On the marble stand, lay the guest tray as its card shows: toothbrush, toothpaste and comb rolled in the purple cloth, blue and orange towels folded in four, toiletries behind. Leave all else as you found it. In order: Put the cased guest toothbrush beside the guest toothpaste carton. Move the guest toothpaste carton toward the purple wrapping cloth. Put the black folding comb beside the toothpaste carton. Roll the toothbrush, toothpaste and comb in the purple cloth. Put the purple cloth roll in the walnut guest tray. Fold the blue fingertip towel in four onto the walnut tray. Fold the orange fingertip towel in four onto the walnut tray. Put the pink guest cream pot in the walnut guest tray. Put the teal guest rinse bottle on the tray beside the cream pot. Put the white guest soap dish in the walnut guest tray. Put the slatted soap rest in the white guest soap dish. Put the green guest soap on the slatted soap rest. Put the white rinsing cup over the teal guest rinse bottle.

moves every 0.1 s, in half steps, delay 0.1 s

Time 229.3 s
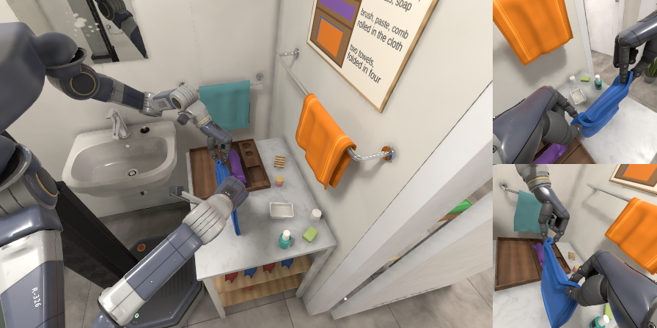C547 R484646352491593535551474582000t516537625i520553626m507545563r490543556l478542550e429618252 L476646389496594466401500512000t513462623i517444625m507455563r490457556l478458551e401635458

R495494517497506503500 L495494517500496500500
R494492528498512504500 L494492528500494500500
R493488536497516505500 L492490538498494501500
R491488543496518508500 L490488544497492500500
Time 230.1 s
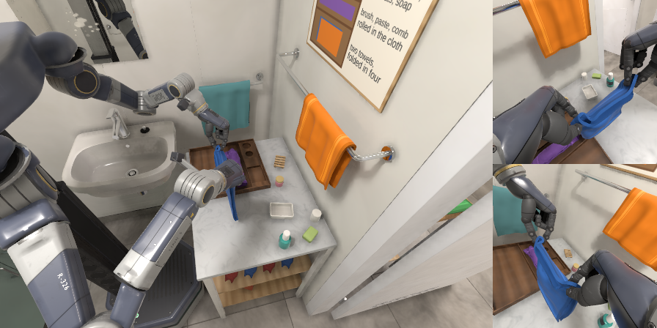C547 R482642368489594532571485569000t515537625i520553626m507545563r490543556l478542550e442616262 L474642406500593464400500502000t513462623i517444625m507455563r490457556l478458551e391635462

R490492552499520508500 L489492550498492501500e472502510
R489494550498518507500 L490492552500492500500e473500509
R489494550498518507500 L487494551500494500500e472502507
R489496550498516507500 L487498551498494501500e471502505
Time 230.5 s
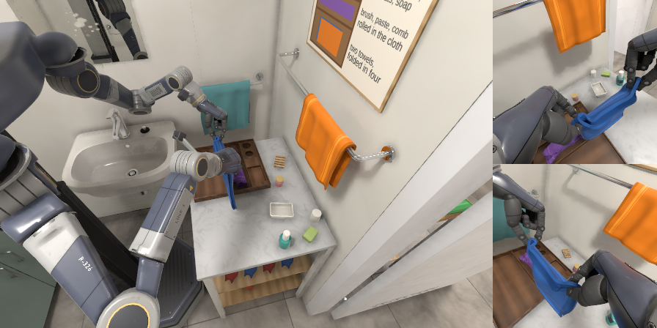C547 R480641380488594533581490558000t514537625i520553626m507545563r490543556l478542550e451617272 L472641417502593464400500496000t513462623i517444625m507455563r490457556l478458551e385636463

R489498550498516504500 L489500550497494500500e473502504
R489500550498514504500 L490500552499494498500e474500503
R489500550499514506500 L489498550500496500500
R489500550501514504500 L489500550500496500500
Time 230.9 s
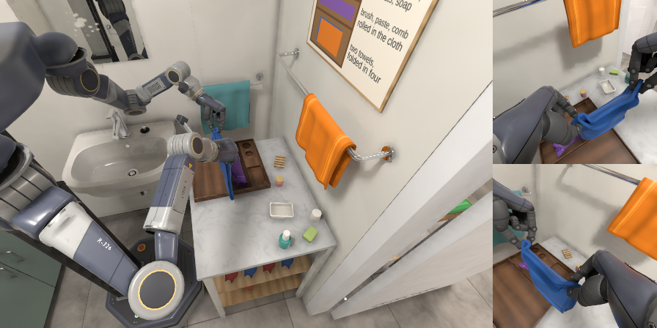C547 R478641391487593533587495549000t514537625i520552626m507545563r490543556l478542550e458617285 L470641428503593462400500492000t513462623i517444625m507455563r490457556l478458551e378636464

R488504548501514504500e521498558 L489502550500496500500
R488504548499512506500e520494556 L488504548500496500500
R488504548501512504500e515496557 L486504550500496500500
R488504548501512504500 L486506550500496500500
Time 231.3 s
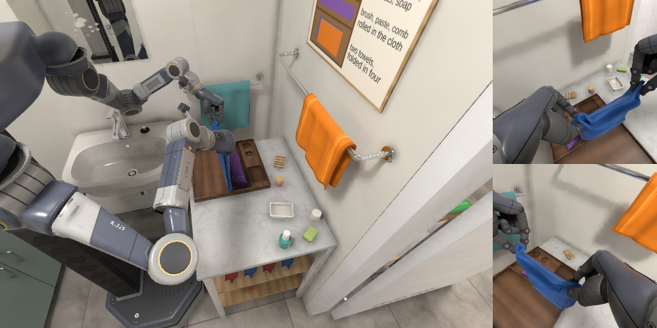C547 R476642402487593535592498540000t513537625i520552626m507545563r490543556l478542550e462617297 L468642439504592462401500489000t513462623i517444625m507455563r490457556l478458551e373636464

R488506548500510503500 L489506550500496500500
R488508546501508502500 L489506547500496500500
R489508540503508503500 L490506542
R491506530501506502500 L490506532500498500500
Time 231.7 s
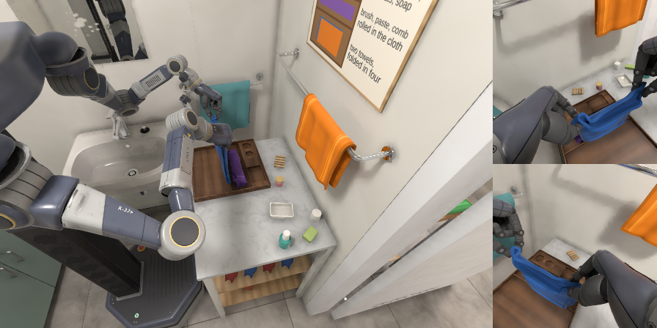C547 R474644413487592536594500534000t513538625i520552626m507545563r490543556l478542550e463617309 L466644450505592462401500486000t512462623i517444625m507455563r490457556l478458551e370637463

R492504522501504502500 L492504522
R494502512 L496502511
R497500503502502499500
L499498498
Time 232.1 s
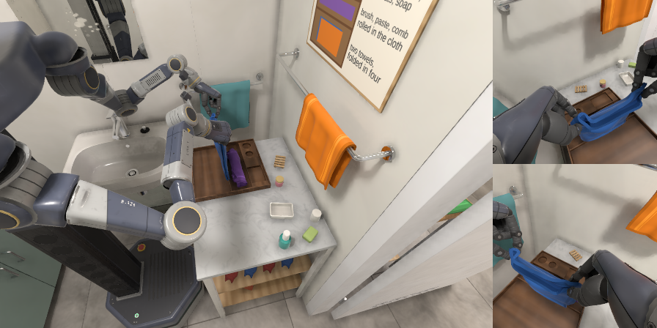C547 R473645417487592537595501531000t513538625i520552626m507545563r490543556l478542550e462618313 L465645454505592462401500486000t512462623i517444625m507455563r490457556l478458551e369637463

hold
hold
hold
hold
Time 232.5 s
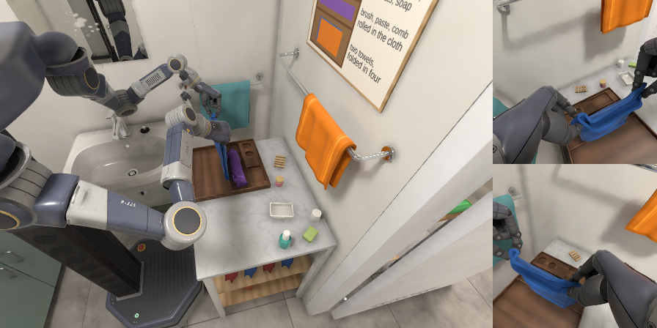C547 R473645416487592537595500531000t513538625i520552626m507545563r490543556l478542550e462618313 L465645454505592462401500486000t512462623i517444625m507455563r490457556l478458551e369637463

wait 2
R499498496 L498498494
L498496494
R499498496 Le499496506
Re504492499
